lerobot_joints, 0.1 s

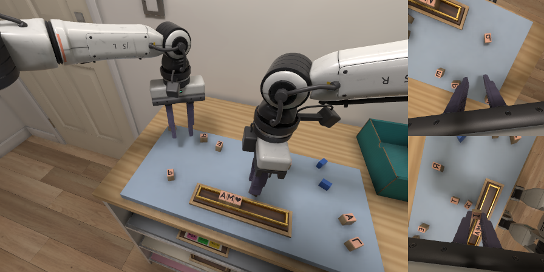R joints 113 15 -116 100 -70 68 -19, 417 -38 110, 0 -1 -100, -100 -10 0, 23. L joints 99 29 -107 75 -78 80 -112, 552 180 98, -1 -1 -100, -40 91 0, 38. Torso joints 340. Base. Camera 149 19 511, 69 16 -71, 23 -97 0
{"right_j1.pos": 113.1, "right_j2.pos": 15.0, "right_j3.pos": -116.1, "right_j4.pos": 100.4, "right_j5.pos": -70.0, "right_j6.pos": 68.3, "right_j7.pos": -19.3, "right_grip.pos": 18, "left_j1.pos": 99.5, "left_j2.pos": 28.7, "left_j3.pos": -107.3, "left_j4.pos": 75.0, "left_j5.pos": -77.8, "left_j6.pos": 80.2, "left_j7.pos": -112.3, "left_grip.pos": 30, "t1.pos": 339.8, "forward.pos": 0.0, "left.pos": 0.0, "turn_left.pos": 0.0}

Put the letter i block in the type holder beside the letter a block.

{"right_j1.pos": 111.7, "right_j2.pos": 5.2, "right_j3.pos": -114.3, "right_j4.pos": 94.8, "right_j5.pos": -68.6, "right_j6.pos": 67.7, "right_j7.pos": -7.7, "right_grip.pos": 11, "left_j1.pos": 96.3, "left_j2.pos": 26.6, "left_j3.pos": -105.7, "left_j4.pos": 60.2, "left_j5.pos": -78.4, "left_j6.pos": 81.8, "left_j7.pos": -141.9, "left_grip.pos": 30, "t1.pos": 339.9, "forward.pos": -0.1, "left.pos": 0.0, "turn_left.pos": 0.0}
